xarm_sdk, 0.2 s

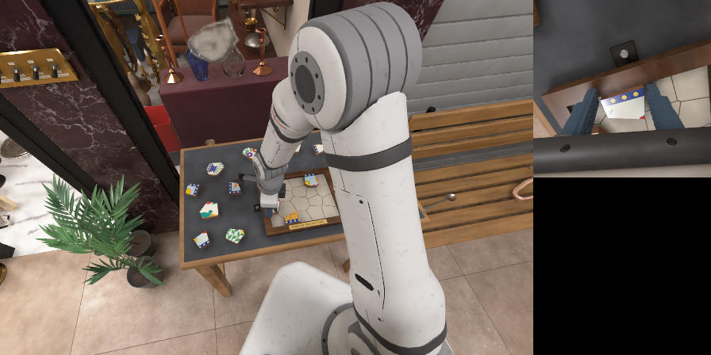R 310 332 37, 0 0 -100, 91 41 0, 53. Base. Head 26 57. Camera -13 181 739, 49 24 -84, 44 -90 0
arm.set_servo_cartesian([310.2, 332.0, 36.7, 179.8, 0.0, 113.9])
arm.set_gripper_position(412)
base.move(0.0, 0.0, 0.0)
head.move(26.4, 56.6)

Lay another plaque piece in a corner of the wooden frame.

arm.set_servo_cartesian([310.7, 333.4, 50.5, 179.7, 0.0, 113.9])
base.move(0.1, 0.0, 0.0)
head.move(26.2, 56.6)
